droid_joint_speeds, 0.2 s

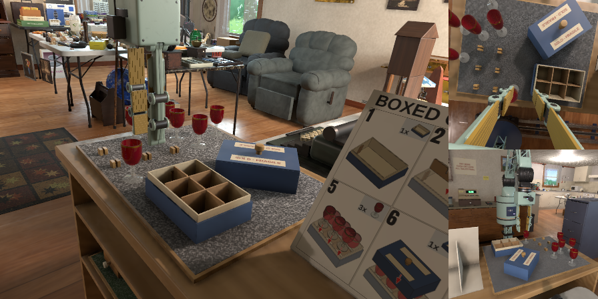R joints 12 47 102 -1 30 -10, 807 -166 941, 2 -1 -100, -3 -100 1, 56. Torso joints 219. Base. Camera 514 -716 1169, 62 68 -40, 76 -65 7

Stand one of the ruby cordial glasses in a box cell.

[-0.13, -0.07, 0.21, 0.00, -0.14, 0.13, 0.68, 0.000, 0.000, 0.000, 0.00]
